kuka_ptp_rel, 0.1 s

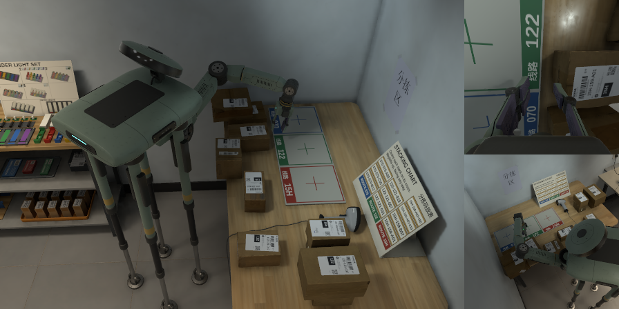R joints -12 110 99 85 65 93 -114, 683 -262 103, -13 13 -98, -67 72 18, 44. Torso joints 586. Base. Camera -736 -1062 1438, 57 45 -69, 61 -79 -1

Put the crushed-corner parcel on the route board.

PTP_REL {A1 -0.17, A2 -0.96, A3 0.95, A4 0.70, A5 0.91, A6 -1.26, A7 -0.24}
